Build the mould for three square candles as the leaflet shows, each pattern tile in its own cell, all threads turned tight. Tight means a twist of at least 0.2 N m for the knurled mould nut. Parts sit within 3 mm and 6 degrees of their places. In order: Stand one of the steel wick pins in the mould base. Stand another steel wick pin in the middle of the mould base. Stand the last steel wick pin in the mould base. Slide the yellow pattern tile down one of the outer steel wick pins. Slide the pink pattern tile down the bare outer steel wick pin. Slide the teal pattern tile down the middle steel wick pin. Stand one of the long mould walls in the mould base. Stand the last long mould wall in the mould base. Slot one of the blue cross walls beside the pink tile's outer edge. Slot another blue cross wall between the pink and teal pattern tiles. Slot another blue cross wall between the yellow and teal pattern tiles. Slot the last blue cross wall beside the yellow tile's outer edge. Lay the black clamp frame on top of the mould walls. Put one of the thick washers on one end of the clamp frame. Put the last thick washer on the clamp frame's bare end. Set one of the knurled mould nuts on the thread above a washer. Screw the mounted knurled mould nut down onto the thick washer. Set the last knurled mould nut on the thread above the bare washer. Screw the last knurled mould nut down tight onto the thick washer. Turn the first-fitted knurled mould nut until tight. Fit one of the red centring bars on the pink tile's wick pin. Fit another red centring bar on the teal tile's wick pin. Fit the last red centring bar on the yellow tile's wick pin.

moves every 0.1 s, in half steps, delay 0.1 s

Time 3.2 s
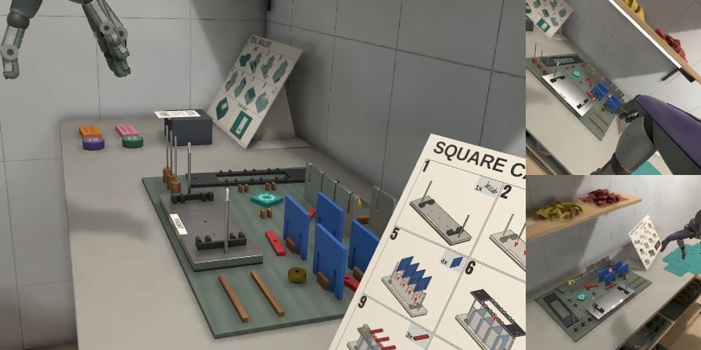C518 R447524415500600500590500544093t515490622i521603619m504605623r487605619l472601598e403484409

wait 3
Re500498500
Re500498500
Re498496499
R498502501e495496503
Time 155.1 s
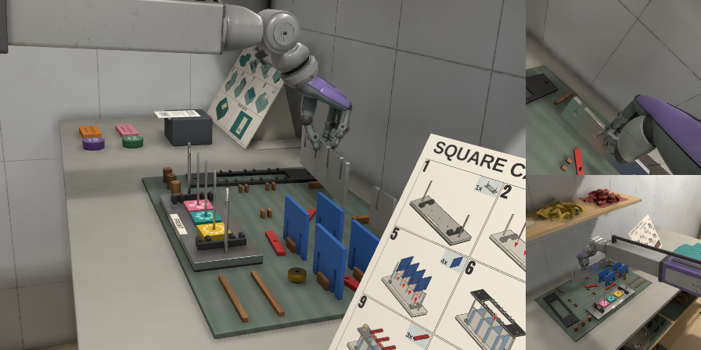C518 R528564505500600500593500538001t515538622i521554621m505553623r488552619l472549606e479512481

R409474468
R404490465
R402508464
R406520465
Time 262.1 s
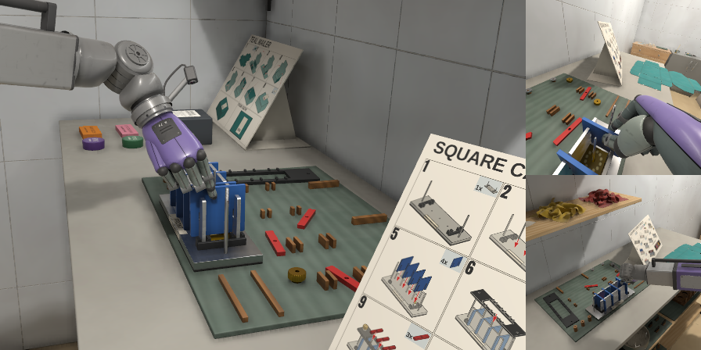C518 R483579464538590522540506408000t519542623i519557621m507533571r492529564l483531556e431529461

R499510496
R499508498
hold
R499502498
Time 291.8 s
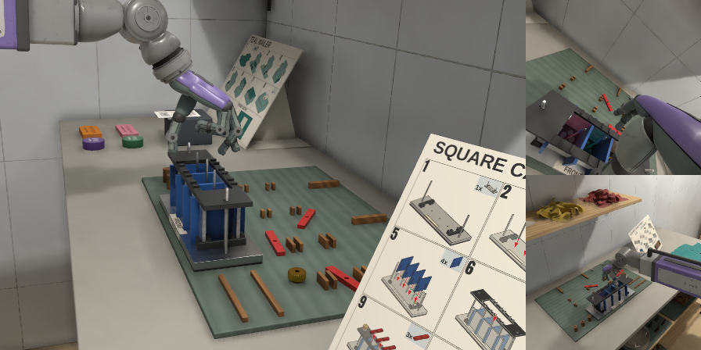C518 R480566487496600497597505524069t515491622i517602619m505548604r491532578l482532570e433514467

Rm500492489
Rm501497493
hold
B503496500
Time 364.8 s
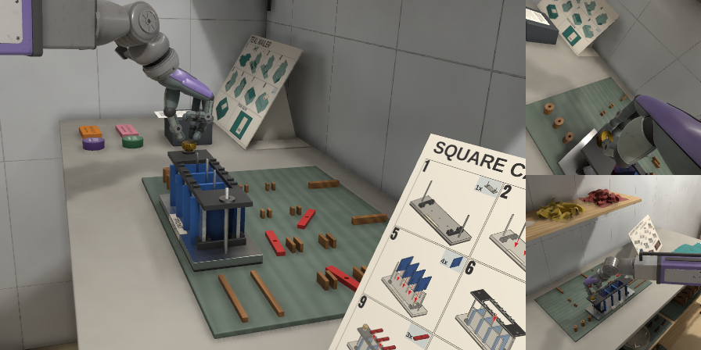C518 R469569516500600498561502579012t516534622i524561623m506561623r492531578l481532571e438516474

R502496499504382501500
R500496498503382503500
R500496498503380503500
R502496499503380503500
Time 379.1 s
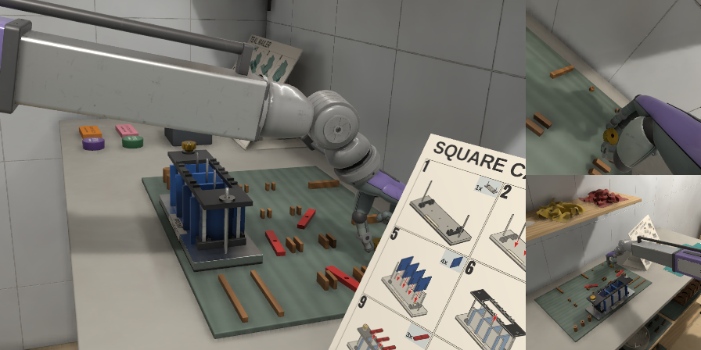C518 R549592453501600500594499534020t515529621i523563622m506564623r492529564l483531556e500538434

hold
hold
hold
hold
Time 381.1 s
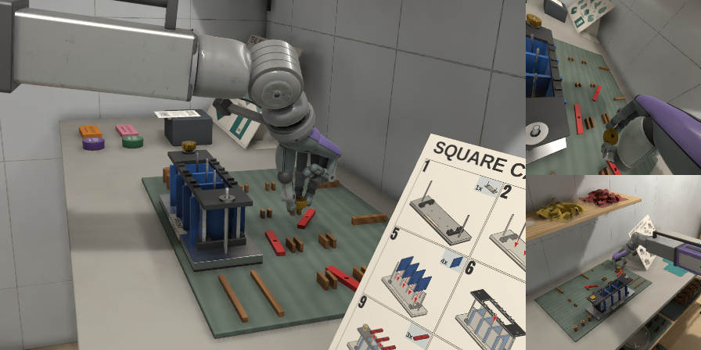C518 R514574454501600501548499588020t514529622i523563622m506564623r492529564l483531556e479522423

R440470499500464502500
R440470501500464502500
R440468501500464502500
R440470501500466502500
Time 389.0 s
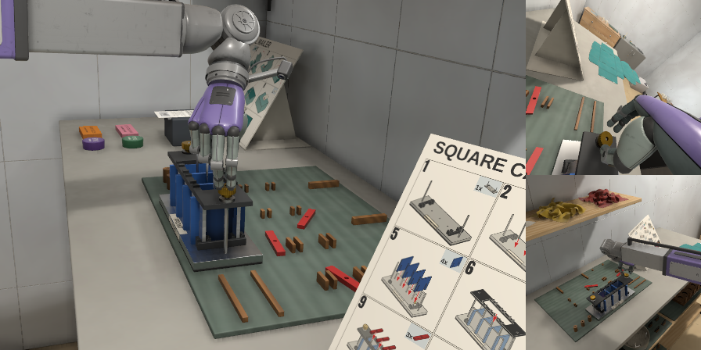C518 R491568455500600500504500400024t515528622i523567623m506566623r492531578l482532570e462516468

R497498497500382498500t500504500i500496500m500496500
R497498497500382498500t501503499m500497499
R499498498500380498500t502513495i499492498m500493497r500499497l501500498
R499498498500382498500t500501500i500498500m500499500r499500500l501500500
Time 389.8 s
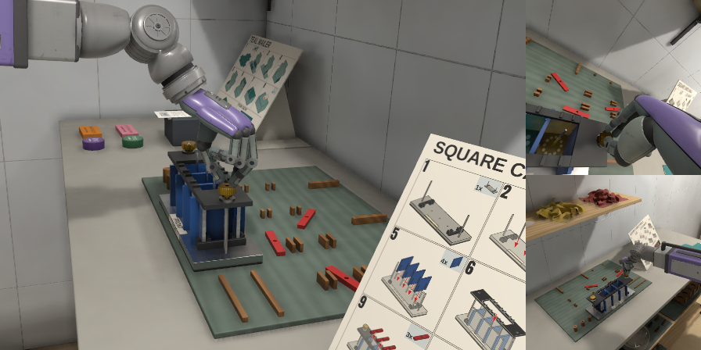C518 R490568455499600499598501519000t516542619i523556622m506557621r491531576l482532568e441516437

R501496496504388499500i501505501l500501502
R500496498504386499500l500500501
R500498498504382499500
R500498498504380501500
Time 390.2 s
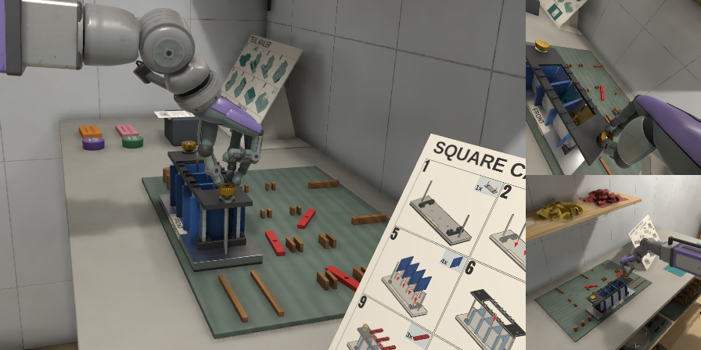C518 R490568455500600499564501577012t515534621i523561623m506561623r491531578l482532570e454516424

R502498499503384503500
R502506500501418502500l501500501
R500518498502464500500
R498518500502528500500
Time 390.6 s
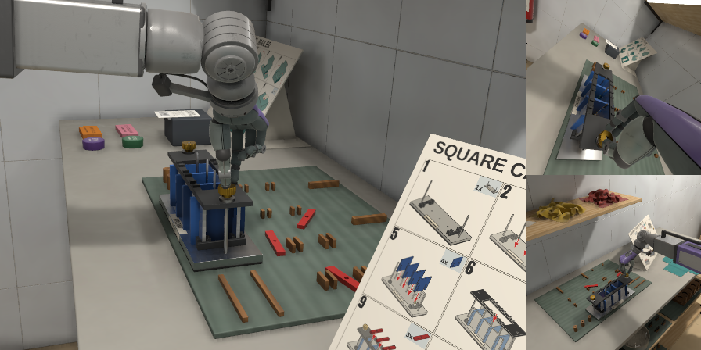C518 R491569455501600500503500600012t515534621i523561623m506561623r491531578l482532570e469517422

R498516500501580502500t500498501
R498514500500610502500t501503500i500497499m500497499r500500498l500500499
R500514498500618500500t502510498i499493499m500494498r500499496l501499497
R500514498500616498500t503517494i498490497m499490496l502499496
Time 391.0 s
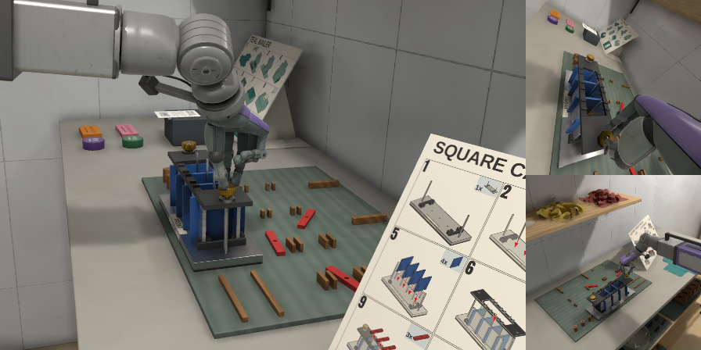C518 R491569455499600500555500584012t514535620i524561622m506562622r491531578l482532570e453517424

R500514500500614498500t503521491i498488496m499488495r500499496l502499496
R500514500500610498500t503518492i499491497r500499496l502500496
R500514500500610500500t503516493i499492498m500490496r500499496l501499496
R500514500500610500500t503515494r500499496l501499496
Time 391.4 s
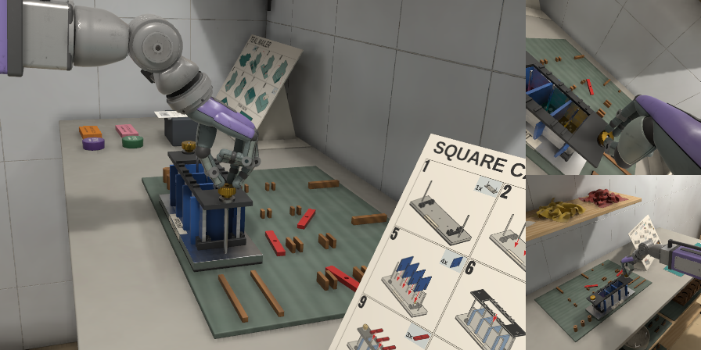C518 R490569454500600501599500512008t514537620i524558622m506561622r492530573l484531564e441517437

R502514500498614500500t503513495i498494498m500491497r500499496l501499496
R502514500498620500500t502509497i499497499m500494498r500499496
R502514499498620500500t501505499i499498500m500496499r500499496l500500498
R502514499500622500500t501503500i500499500m500497499r500499496
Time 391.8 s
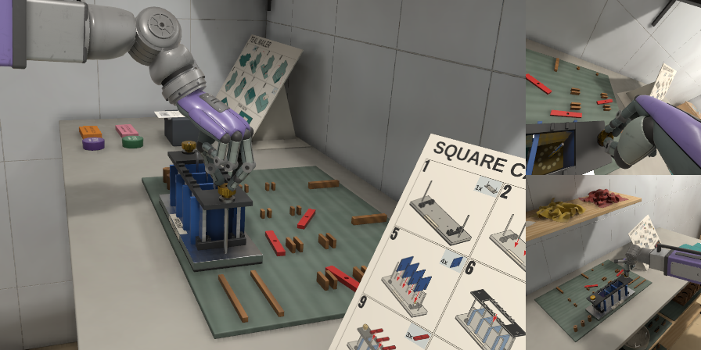C518 R490569455500600500584500445008t515537620i523558622m506561622r492528569l484530560e445517456

R502514499500620500500t501501500i500501500m500498500r500500497l500501500
R502514499498622501500t501500500r500501499l500501502
R502514499498620501500t501499501m500499500l500501503
R502508499498598501500i500502500r500501502l500501505
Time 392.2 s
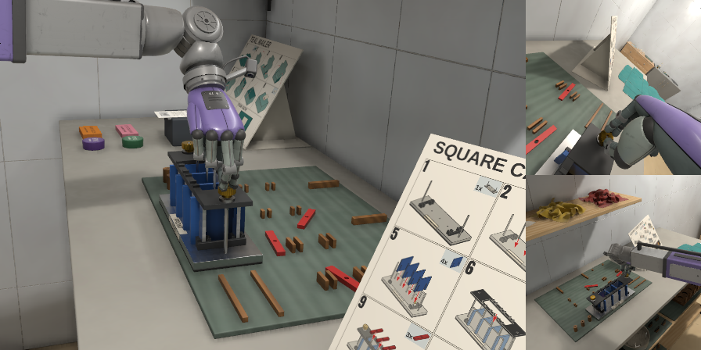C518 R490569455501600500515500401008t515536620i523557622m507560622r492529568l483531559e464518469

R503496497500556502500t501502500i500501500m500498499
R501490496500500502500t501503500r499501500l501500502
R501490496500440502500t501502500r499500498
R499494498500400500500t501504499i500499500l501500499
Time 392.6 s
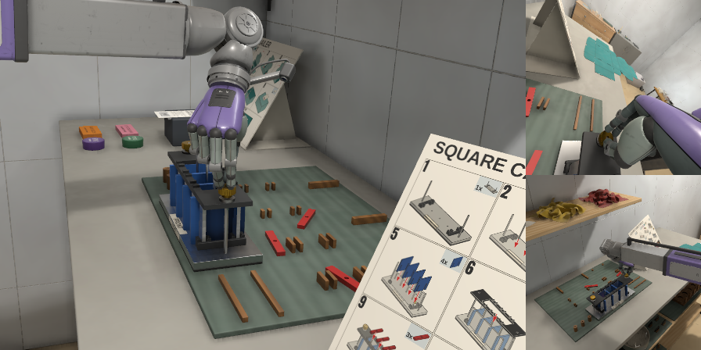C518 R491569455500600500490500400007t515536621i523558622m507559622r492530570l483531562e466517469

R498498500500382500500t501504499i500498500m500498500r500500496l501500498
R498498500500380498500t500496502i500503501m500502502r500501504l500501506
R499498498500380498500t500495502l500501506
R499498498500380498500m500503501
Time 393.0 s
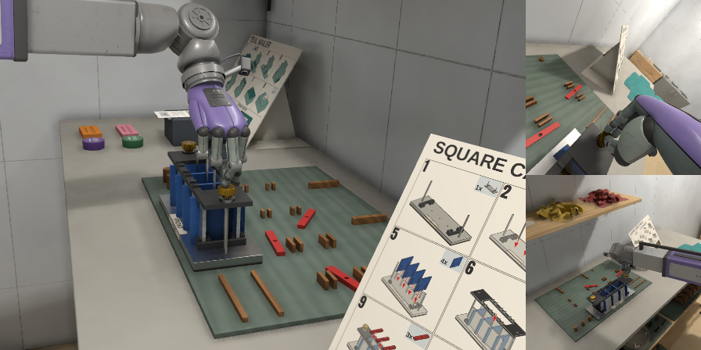C518 R491568455499600500572500431009t515536622i523560622m507560623r492530573l483531565e447516458

R499498498500390498500r500501503
R499496498503432497500r500501503l500501502
Rl500501502
Rr499500502l500501502
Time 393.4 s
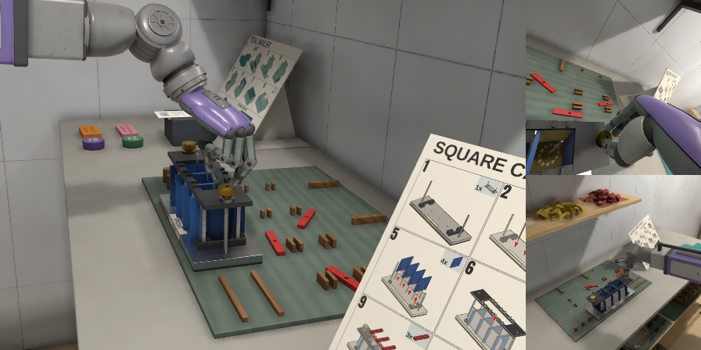C518 R491568455500600500597500475012t515534622i523561623m507561623r492531576l482532567e441516446

Rl500500503
R500498498500496500500r500500501l500500502
R500498498500488500500
R500498500500482500500l500500501
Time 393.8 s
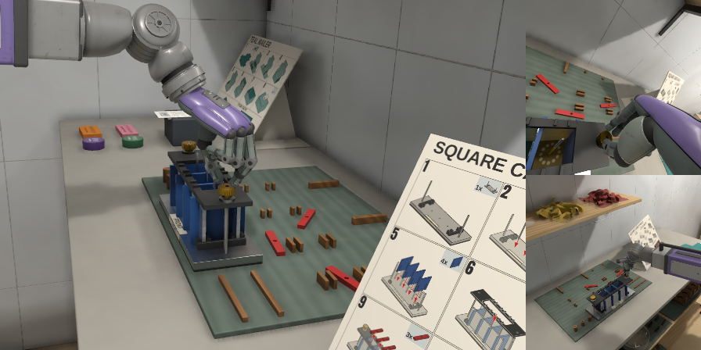C518 R491568455500600500598500478012t515534622i523561623m507561623r491531578l482532569e441516445

R498498500500480500500
R500498498500484500500
hold
hold
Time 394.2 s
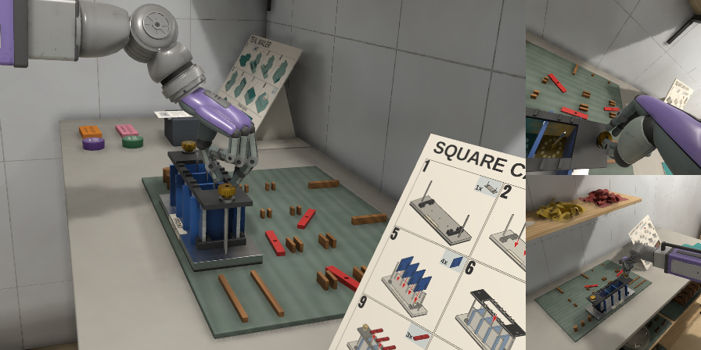C518 R491568455500600500599500488012t515534622i523561623m507561623r492531578l482532570e440516443

hold
R498500500502454500500
R498500500502410500500
R499498496500390500500
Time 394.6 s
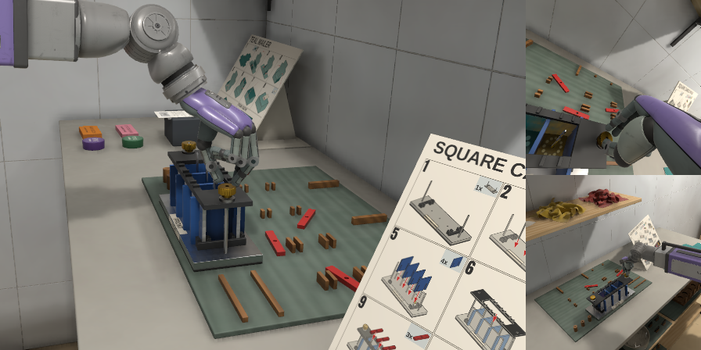C518 R491568455499600500600501508012t515534622i523561623m507561623r492531578l482532570e441516437

R501498496500386498500
R500498498502384500500
R500496498504382501500
R500496498504380501500
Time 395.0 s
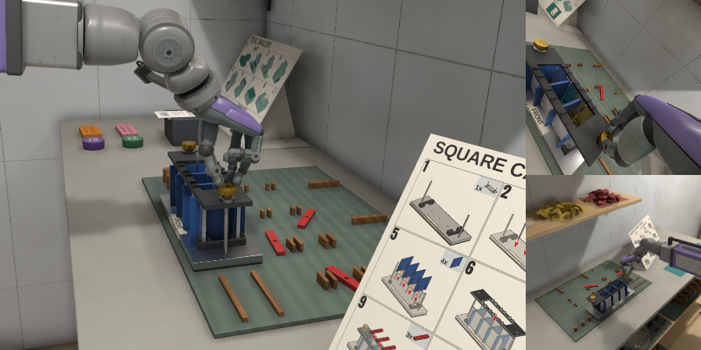C518 R491568455500600499564501576012t515534622i523561623m507561623r492531578l482532570e454516424

R500498498504384501500
R500508498502418500500
R500518498501464502500
R498518500501526502500
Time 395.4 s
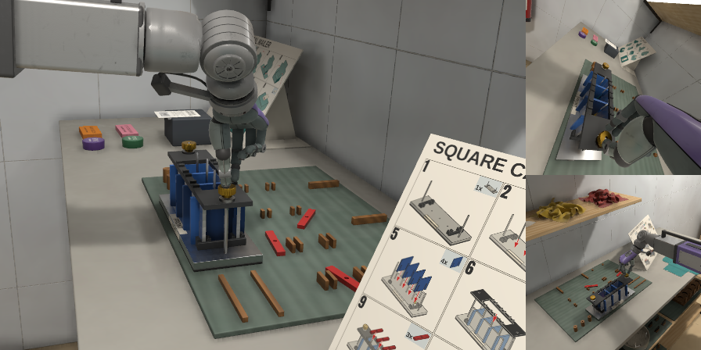C518 R491569455501600500504500600012t515534622i523561623m507561623r492531578l482532570e469517422

R498514500500580502500
R498514500500610500500
R500514500500620500500i501500500
R500514500500620500500
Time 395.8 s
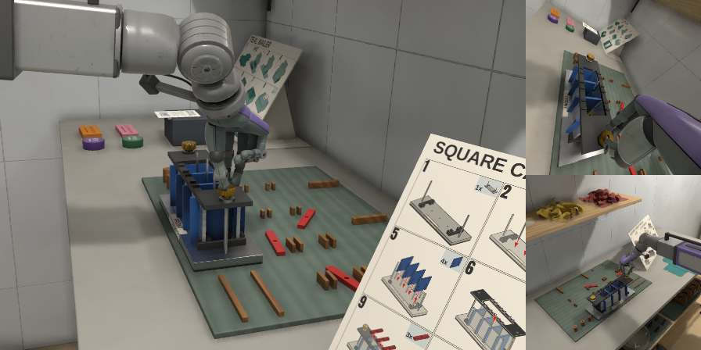C518 R491569455499600499564501577012t514535621i523561623m507562623r492531578l482532570e452517425

R500514500500616498500
R500514502500614498500t502498502
R500512502500614498500m499498500
R501512502499614498500
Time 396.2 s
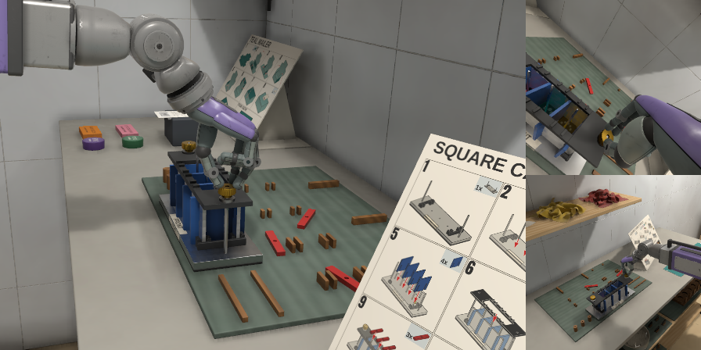C518 R490569455499600500598501518011t514535621i524561623m507562623r492531578l482532570e441517438

R502514500499618498500
R502514500499620498500t503497502i499499500
R502514500498620500500t503496503
R502514500498620500500
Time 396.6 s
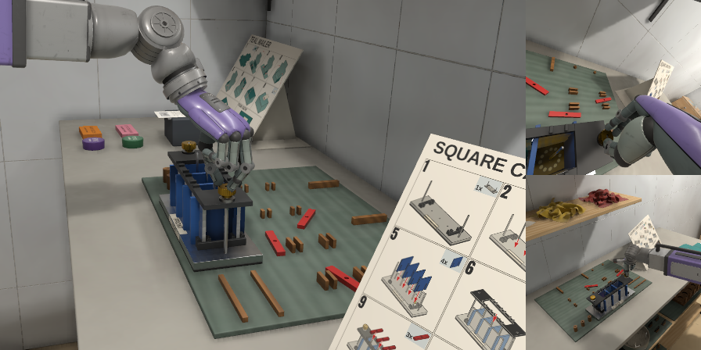C518 R490569455500600501581501442011t515536621i524561623m506561623r492531578l482532570e446517457

R502514499496622499500m501498499
R502514499496620501500t502495502
R504514499498620501500
R504506499498592501500m500499500
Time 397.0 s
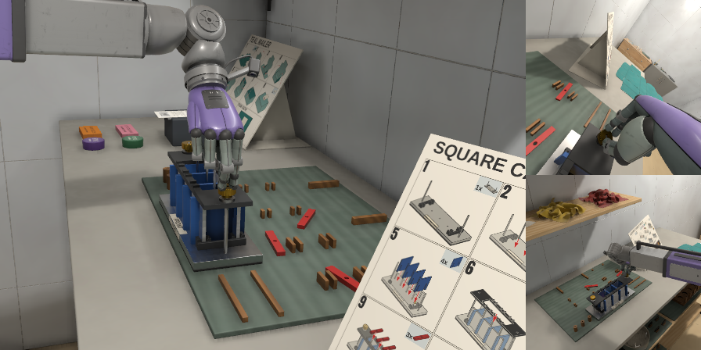C518 R490569455501600501501501400010t515535622i523561623m507560623r492531578l482532570e465517469

R502496499498548501500t502495501
R502492499498484501500
R500492498500428502500m500500499
R499494498500396500500t499502499
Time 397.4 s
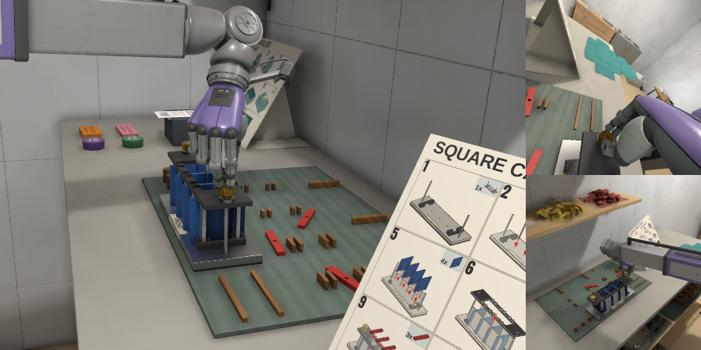C518 R491569455500600500494500400015t517531623i523561623m506560623r492531578l482532570e465516469

R499496498500384498500t498503499m500501500
R499498498500380498500t498503499
R499498498500380498500
R499498498500380498500
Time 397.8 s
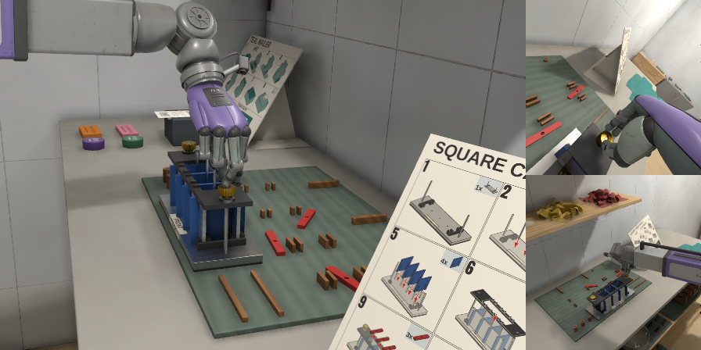C518 R491568455499600500575501434013t515533622i523561623m506561623r492531578l482532570e447516457

R499498498500380498500
R499498498503380497500
R499496498503386497500
R499496496503388497500
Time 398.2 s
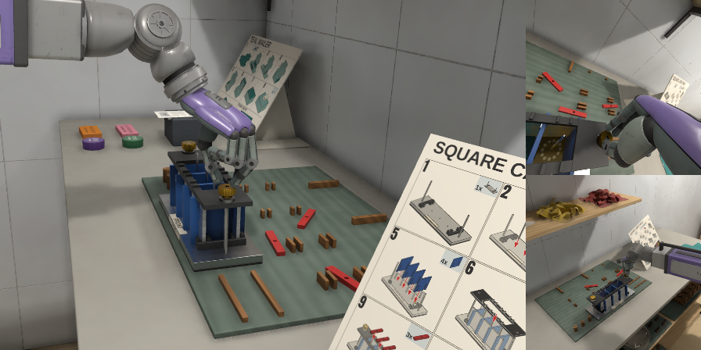C518 R491568455499600499600501500012t515533622i523561623m506561623r492531578l482532570e441516439

R501496496502386499500
R500498498504386501500
R502498499504384501500
R502496499504382501500
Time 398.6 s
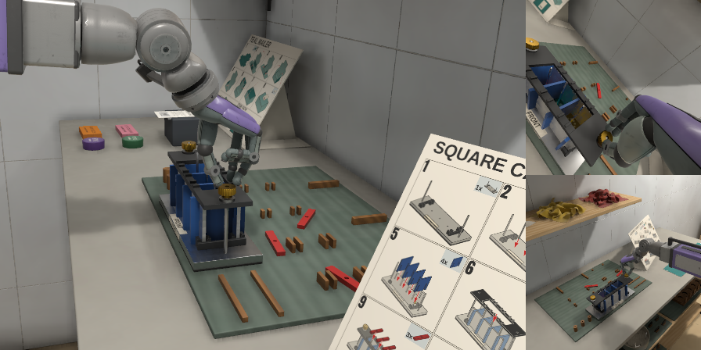C518 R490568455499600498571502571012t515533622i523561623m506561623r492531578l482532570e452516425

R500496498504380501500
R500496498504400501500
R500498498504444501500
R498498500501482502500
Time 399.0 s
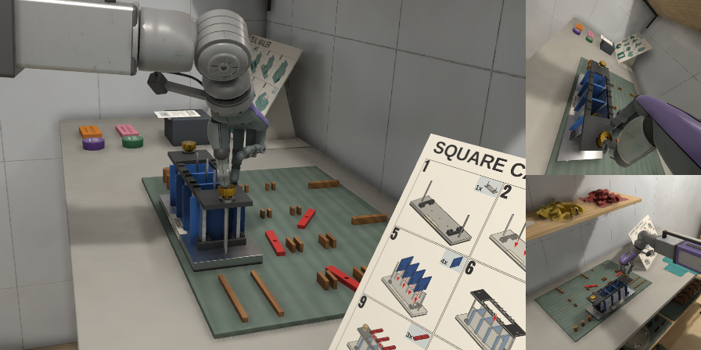C518 R491568455501600500505500600012t515533622i523561623m506561623r492531578l482532570e469516422

hold
hold
R500510498
R500522498500508500500
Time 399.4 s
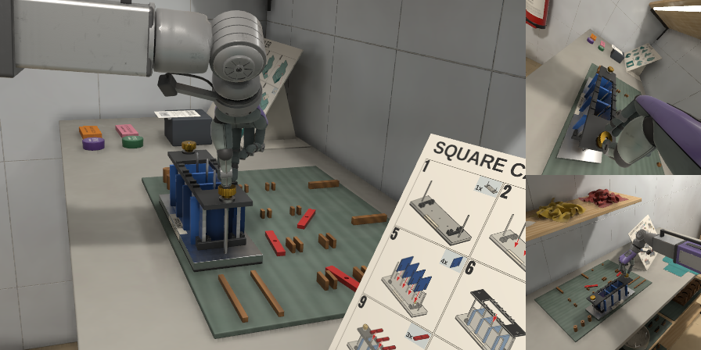C518 R491568455500600500502500600012t515533622i523561623m506561623r492531578l482532570e469517422

R500518498500546500500
R500514500500588500500
R500514500500612500500
R500514500500618498500i501501500
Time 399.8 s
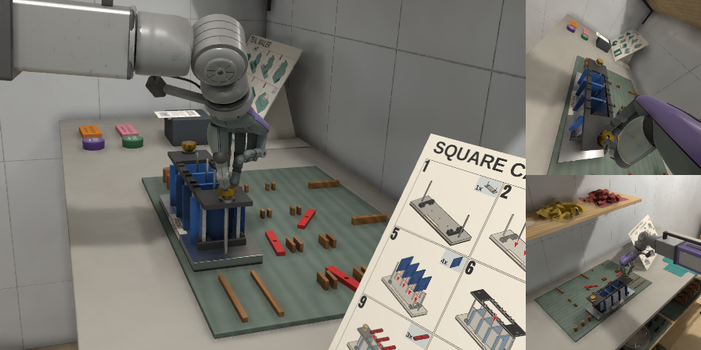C518 R491569455499600500541501591012t514534621i523561623m506562623r492531578l482532570e457517423

R500514500500618498500t501499501
R500514500500614498500
R500514500500614498500t502499502
R500512500499614498500
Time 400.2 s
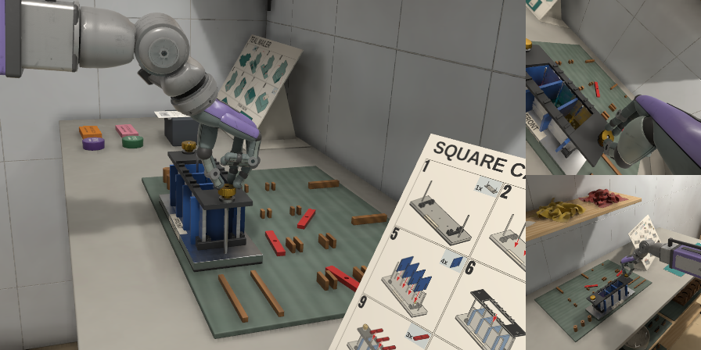C518 R490570455499600500594501534012t514535621i524561623m507562623r492531578l482532570e442517435

R502512500499616498500t502498502
R502514500499618498500i499499500m499498500
R502514500498620500500t501497502
R502514499498622500500
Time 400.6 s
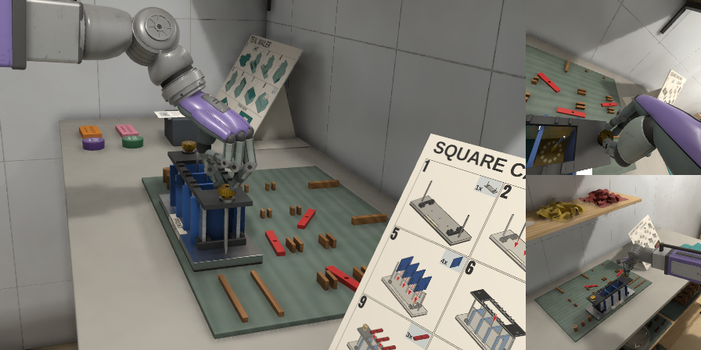C518 R490569455500600501590501456011t515536622i524562623m506562623r492531578l482532570e444517453

R502514499498622500500m500498500
R502514499498620500500t501497502
R502514499498620501500t501496502
R502512499497616503500
